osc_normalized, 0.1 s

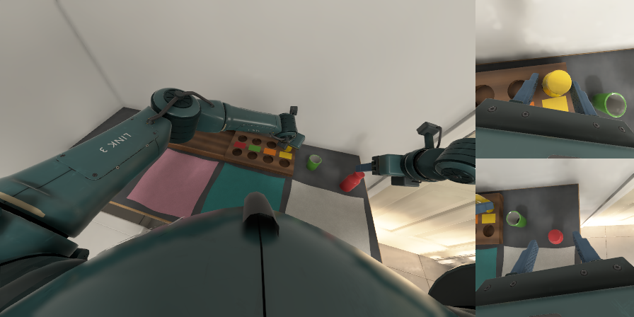R 408 -364 143, 51 -3 -86, -2 -100 2, 64. L 581 -156 57, 50 -30 -81, -52 -85 0, 58. Base. Head 6 52. Camera 105 7 531, 62 6 -78, 10 -99 0

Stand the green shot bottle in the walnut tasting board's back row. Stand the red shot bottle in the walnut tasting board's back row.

[0.007, 0.001, -0.009, 0.000, 0.000, 0.000, -0.17, -0.017, 0.013, 0.067, 0.000, 0.000, 0.000, -0.06, 0.000, 0.000, 0.000, 0.000, 0.000]
